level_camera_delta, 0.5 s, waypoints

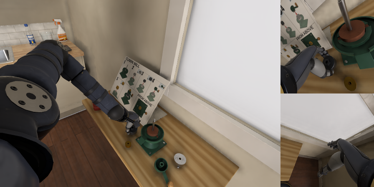R 328 113 126, 0 100 0, 94 0 34, 96, tips 15 -12 123, 21 106 124, 4 106 125, -13 107 122, -28 104 102. L -14 629 538, -1 100 0, -58 0 -82, 49, tips 15 -14 125, 24 -78 126, 6 -78 125, -10 -43 56, -22 -42 51. Camera 661, 3 59 81, 100 -5 0

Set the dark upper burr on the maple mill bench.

R500500499 L500516500500500500485t502479497i498511498m500510498r500500500l501500500
